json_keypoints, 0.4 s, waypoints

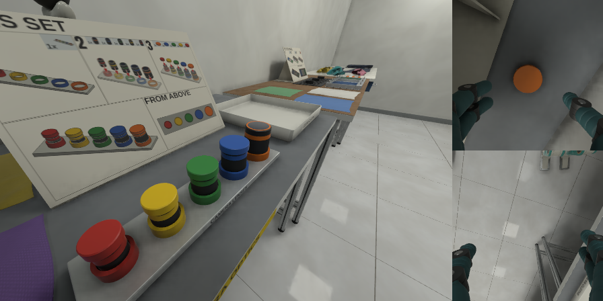R 412 -295 255, 1 0 -100, 0 100 0, 126, tips 0 -75 146, 12 74 147, -12 74 147. L 485 538 93, 0 0 -100, -2 100 0, 89, tips 0 54 146, 12 -52 146, -12 -52 146. Base. Head 20 32. Camera 189 31 208, 80 29 -53, 34 -94 0
{"right": {"points": [411.3, -295.0, 374.9, 412.1, -368.1, 255.0, 411.9, -222.0, 254.8], "thumb": [0.0, -74.9, 145.6], "index": [11.5, 73.6, 146.7], "middle": [-11.5, 73.6, 146.7]}, "left": {"points": [484.6, 538.1, 213.4, 483.5, 592.0, 93.3, 485.6, 483.5, 93.6], "thumb": [0.0, 53.6, 145.7], "index": [11.5, -52.2, 146.4], "middle": [-11.5, -51.9, 146.5]}, "base": [0.0, 0.0, 0.000], "head": [0.348, 0.559]}

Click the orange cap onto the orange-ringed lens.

{"right": {"points": [411.1, -295.0, 374.9, 412.0, -368.2, 254.9, 411.8, -222.1, 254.8]}, "left": {"points": [489.2, 536.6, 135.1, 488.5, 590.8, 15.1, 490.5, 482.2, 15.2], "thumb": [0.0, 53.8, 145.7], "index": [11.5, -52.2, 146.2], "middle": [-11.5, -52.2, 146.5]}, "base": [-0.2, 0.1, 0.000], "head": [0.346, 0.558]}
